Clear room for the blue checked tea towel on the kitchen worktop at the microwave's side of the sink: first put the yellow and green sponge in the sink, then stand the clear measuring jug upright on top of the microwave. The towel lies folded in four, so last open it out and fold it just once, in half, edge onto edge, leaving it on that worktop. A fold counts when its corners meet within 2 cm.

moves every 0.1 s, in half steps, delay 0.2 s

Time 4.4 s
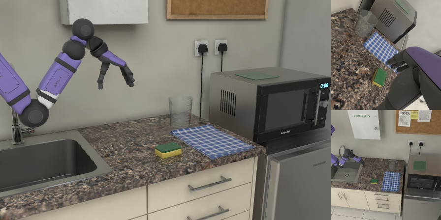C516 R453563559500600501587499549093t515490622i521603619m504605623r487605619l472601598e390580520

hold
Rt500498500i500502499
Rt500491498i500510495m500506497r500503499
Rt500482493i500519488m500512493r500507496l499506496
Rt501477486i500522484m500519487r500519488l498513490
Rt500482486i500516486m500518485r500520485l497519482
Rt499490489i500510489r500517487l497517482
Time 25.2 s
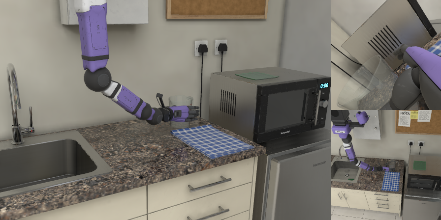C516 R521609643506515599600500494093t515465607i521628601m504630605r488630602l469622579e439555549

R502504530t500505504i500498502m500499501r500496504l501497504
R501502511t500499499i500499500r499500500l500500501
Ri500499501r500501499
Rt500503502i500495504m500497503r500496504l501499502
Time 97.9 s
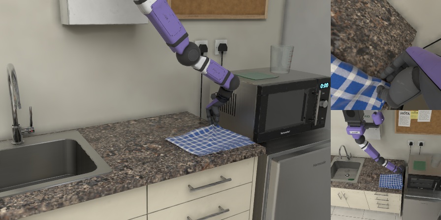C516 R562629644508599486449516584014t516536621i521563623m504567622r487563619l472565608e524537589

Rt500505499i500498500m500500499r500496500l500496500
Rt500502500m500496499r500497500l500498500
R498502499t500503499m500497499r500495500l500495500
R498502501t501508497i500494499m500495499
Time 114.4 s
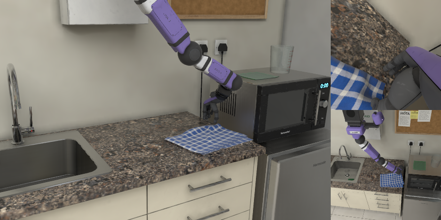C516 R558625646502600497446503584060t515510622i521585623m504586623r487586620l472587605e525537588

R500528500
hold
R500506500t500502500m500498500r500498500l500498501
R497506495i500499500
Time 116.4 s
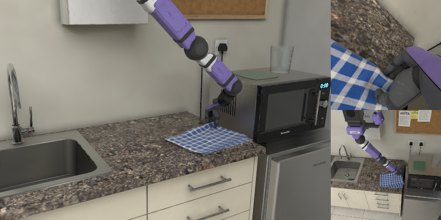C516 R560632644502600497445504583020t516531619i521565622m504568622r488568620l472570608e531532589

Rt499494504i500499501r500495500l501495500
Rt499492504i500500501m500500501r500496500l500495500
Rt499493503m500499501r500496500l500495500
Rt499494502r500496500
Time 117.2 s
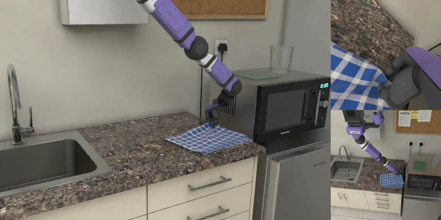C516 R560632644502600497445503583010t516536619i521560622m504561622r488557620l473560608e532531589

R498498501t500495502i500503501m500502501r500503500l500503500
R494496505i500505501m500504501r500507500l501505500
R494496507t500495502i500506501m500505501r500508500l500509500
R496496507t500499501i500501500m500501500r500504500l500505500
R496494507m500499500
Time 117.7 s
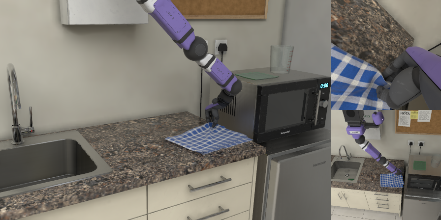C516 R559631644502600497445503584016t515532621i521563623m504563623r488560620l473561608e530532589

R494494507t500505500i500495499m500495500r500496500l500497500
R496496507t501518494i500490498m500495498r500494500l500494500
R496498507t504532485i499482495m501491496l500494500
R496498507t506538477i499478492m501489495r500496500l500495500
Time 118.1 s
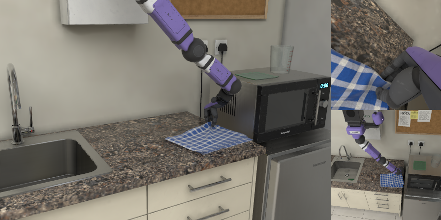C516 R558630646502600497445503583017t515531622i521563623m504564623r488564620l473566608e529534589

R494500505i499479492m501489496r500496500l500496500
R496500505i500478491
R496500505t506531480m500488496r500497500l500497500
Rt506531479i500477490m500487495r500497500l500497500
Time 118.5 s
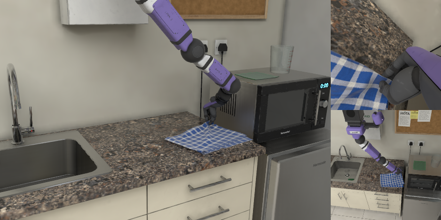C516 R557630647502600497445503583000t516544619i520558622m505559622r487557620l472559608e528534589

Rt506532479i501476490
Ri501475490l500498500
hold
Rt506532478i499474489m501486494r500499500l500499500
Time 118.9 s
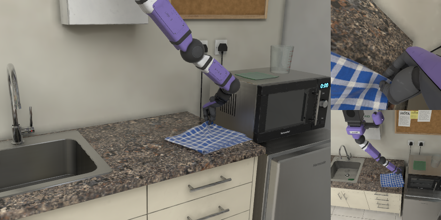C516 R557630648501600497445503583000t516545619i520559622m504559623r487553620l472555607e528534590

Rt506533478r500498500l500499500
R501496498501498498500
R498482491504492495500m499485493
R496472484507488490500l500499500
R494474484509490484500
R491482489510496480500m502487494r500499500
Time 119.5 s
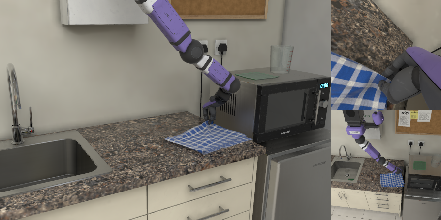C516 R557628647503600498443503582000t517545619i522558622m505560623r487552620l472554607e526536589

R491486489509504478500t505533477i497473488
R494486486509512478500
R493482481510520482500
R490480476508528486500l500499500
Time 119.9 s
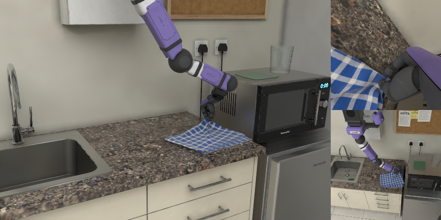C516 R556623644517599505441506581000t518546619i522559622m503555622r487551620l472553607e514545582

R489478467507532492500
R487476459507534496500
R490474451506534500500
R487478452503532503500
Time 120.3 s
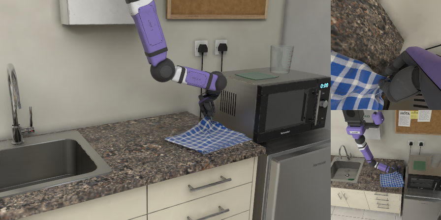C516 R554619640527596506457507590000t518546619i522559622m504555622r487550620l472552607e496552575

R493486469501520502500
R497494489
hold
hold
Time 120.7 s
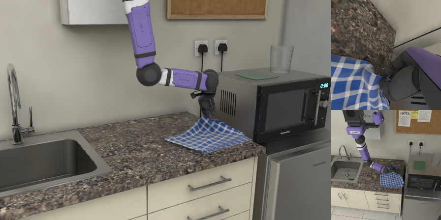C516 R552615631528596503477503597000t518546619i522559622m504555622r487550620l472552607e484555570

hold
hold
R532492478501506498500
R563484456502514494500
R579482438502518492500
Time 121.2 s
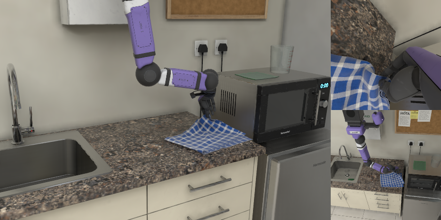C516 R552615631528596503477503597000t518546619i522559622m504555622r487550620l472552607e484555570

R562486431502518492500
R543490419500520492500
R521494408500522494500
R506498404500524494500
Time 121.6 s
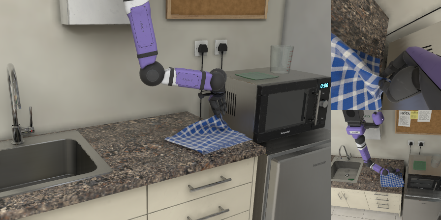C516 R565611619532595502487503599000t518546619i522559622m504555622r487550620l472552607e488554568

R500498402500526494500
R491500403497528495500
R485500404497528497500
R478500406499528498500
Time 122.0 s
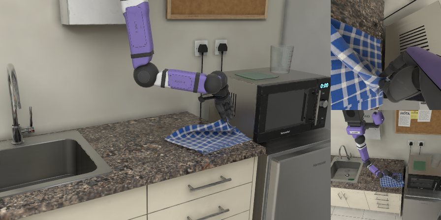C516 R568610600536593496504502600000t518546619i523559622m504555622r487550620l472552607e481555566

R476500411499528498500
R483502445499518498500
R494502479
hold
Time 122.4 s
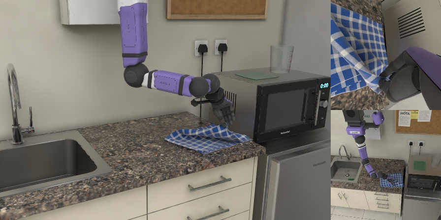C516 R564610580537592488524503597000t518547619i523559622m504555622r487550620l472552607e472555568

hold
hold
hold
hold
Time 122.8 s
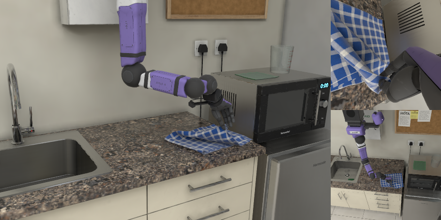C516 R563611577537592487527503596000t518547619i523559622m504555622r487550620l472552607e471555569

hold
B496500500
B488501500
B477501500
B466500500
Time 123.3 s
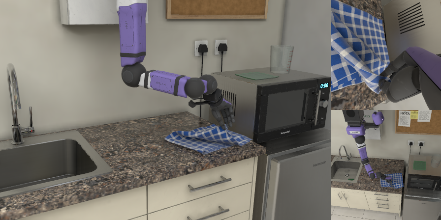C516 R563611577537592487526503596000t518547619i523559622m504555622r487550620l472552607e470555568

B455500500
B446501501
B439501501
B435501500
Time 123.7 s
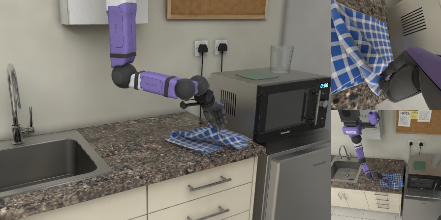C516 R552611571537592487527503596000t518547619i523559622m504555622r487550620l472552607e460555562

B431501500
B429501500
B429501501
B431501501
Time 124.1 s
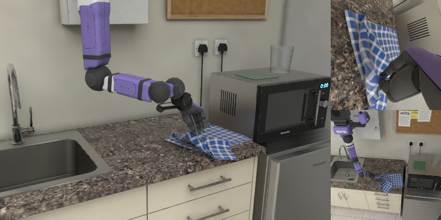C516 R529611559537592487526503596000t518547619i523560622m504555622r487550620l472552607e437555549

B435501501
B441501500
B448501500
B457501500
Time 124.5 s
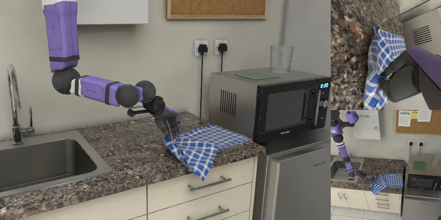C516 R504611545537592487526503596000t518547619i523560622m504555622r487550620l472552607e412555535

B467500500
R502498501 B478500500
B489500500
hold
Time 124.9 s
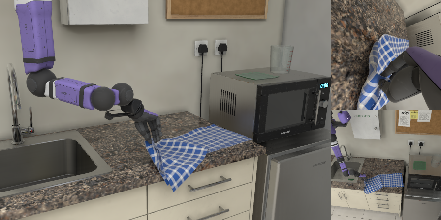C516 R487611535537592487526503596000t518547619i523559622m504555622r487550620l472552607e396555526

hold
hold
hold
hold
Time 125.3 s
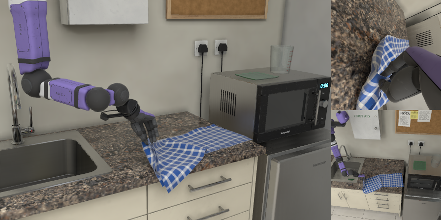C516 R485610534537592487526503596000t518547619i523559622m504555622r487550620l472552607e393555525

hold
hold
hold
hold
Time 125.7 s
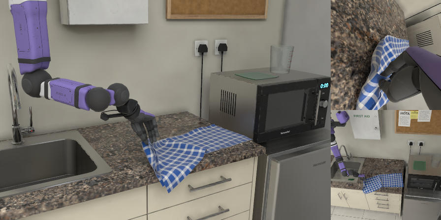C516 R485610534537592487526503596000t518547619i523559622m504555622r487550620l472552607e393555525

hold
hold
hold
hold
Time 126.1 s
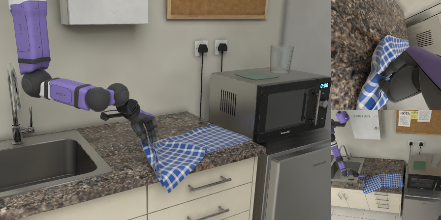C516 R485610534537592487526503596000t518547619i523559622m504555622r487550620l472552607e393555525

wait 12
R502500501
R504500501 B499500500
R508500502 B497500500
R507500504 B495500500
R511500505 B494501500
R512500508 B493501500
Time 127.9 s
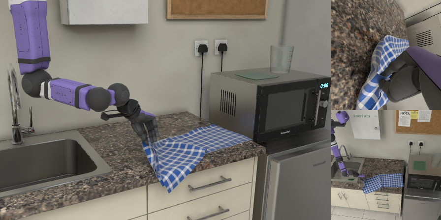C516 R486611534537592487526503596000t518547619i523559622m504555622r487550620l472552607e394555524

R516500509 B491500500
R518500510 B490499500
R520500510 B489500500
R521500513 B488501500
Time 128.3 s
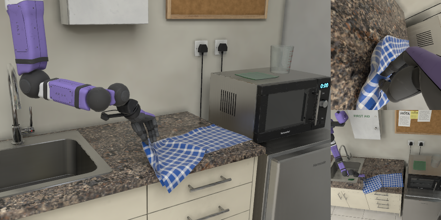C516 R486611534537592487526503596000t518547619i523559622m504555622r487550620l472552607e392555522

R523500513 B486501500
R525498514 B486500500
R525500514 B485500500
R526500516 B484500500
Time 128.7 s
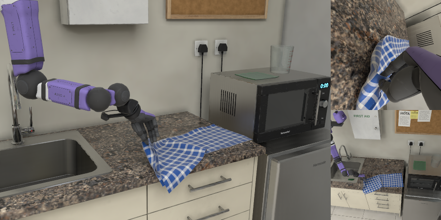C516 R486611534537592487526503596000t518547619i523559622m504555622r487550620l472552607e391555519

R528500517 B483500500
R531498516 B483500500
R530500517 B483501500
R530500517 B483501500
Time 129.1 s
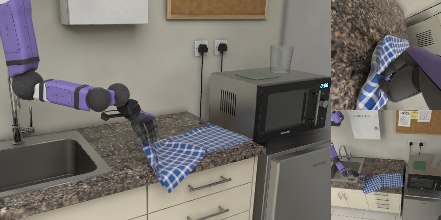C516 R486611534537592487526503596000t518547619i523559622m504555622r487550620l472552607e390555515

R530500519 B482500500
R532498518 B482500500
R530500517 B482500500
R530500519 B482500500
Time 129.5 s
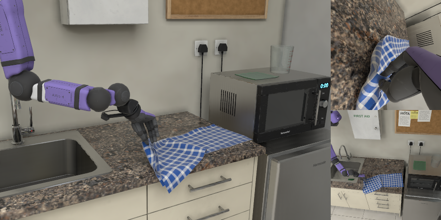C516 R486610534537592487526503596000t518547619i523559622m504555622r487550620l472552607e389555511

R531500516 B482500500
R530500519 B483501500
R531500516 B484501500
R528498517 B484500500
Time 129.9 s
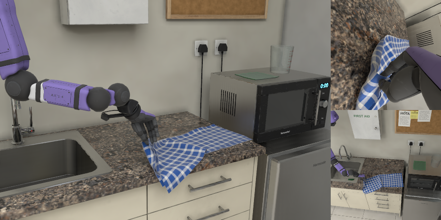C516 R486611534537592487526503596000t518547619i523559622m504555622r487550620l472552607e388554507

R525500514 B484500500
R525500514 B485500499
R523500515 B487500500
R524498511 B488500500
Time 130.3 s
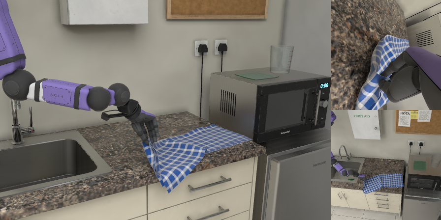C516 R486610534537592487526503596000t518547619i523559622m504555622r487550620l472552607e387552504

R519498512 B488500500
R518500510 B489500500
R516500509 B491501500
R514500510 B492501500
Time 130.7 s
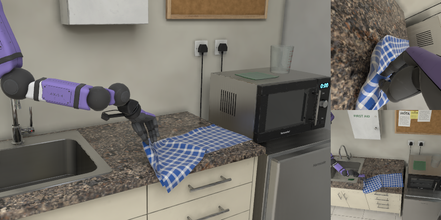C516 R486610534537592487526503596000t518547619i523559622m504555622r487550620l472552607e387551502

R511500505 B493500500
R510500503 B495499500
R507500504 B497500500
R503500503 B498500500
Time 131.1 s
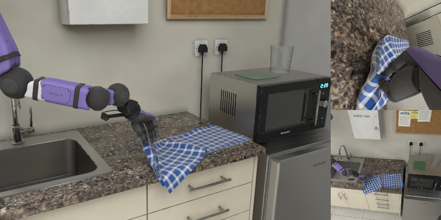C516 R486611534537592487526503596000t518547619i523559622m504555622r487550620l472552607e387550501

hold
hold
hold
hold
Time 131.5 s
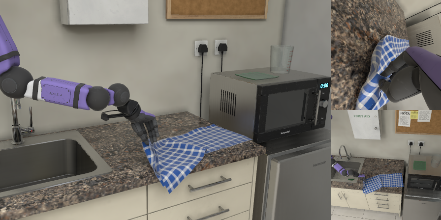C516 R486611534537592487526503596000t518547619i523559622m504555622r487550620l472552607e387550500

hold
hold
hold
hold
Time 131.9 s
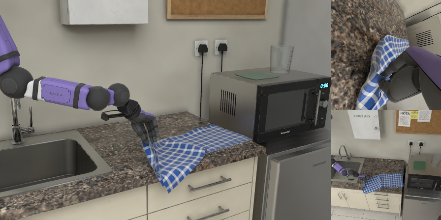C516 R486611534537592487526503596000t518547619i523559622m504555622r487550620l472552607e387550500

hold
hold
R470500510504514501500
R439502521510528503500
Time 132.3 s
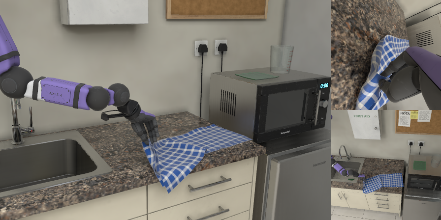C516 R486611534537592487526503596000t518547619i523559622m504555622r487550620l472552607e387550500

R416508529513536506500
R425508526512536508500
R429514527513534512500
R429524527514534515500
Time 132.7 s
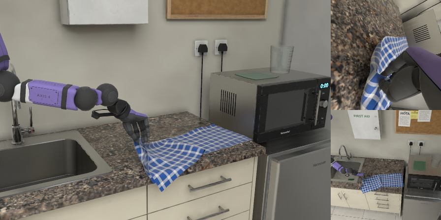C516 R476611538533593487541498591000t518547619i523559622m504555622r487550620l472552607e374554502

R433530528514532517500
R434536532511530518500
R441536537509528517500
R442536541509526517500m501489495
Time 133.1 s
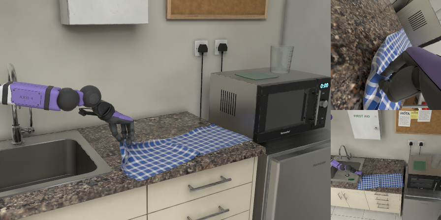C516 R461615543520597490562495578000t518547619i523560622m504555622r487550620l472552607e359555502

R443536543509524517500
R446536548508522515500
R448536553506520514500
R455534551504518514500
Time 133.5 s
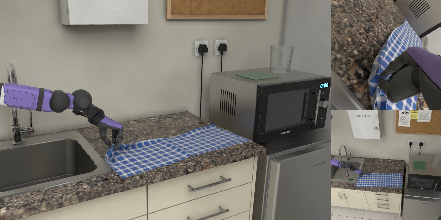C516 R449623552506600494576499565000t518547619i523560622m504554622r487550620l472552607e353555500

R471520533502512509500
R488508513
Rr500499500
hold
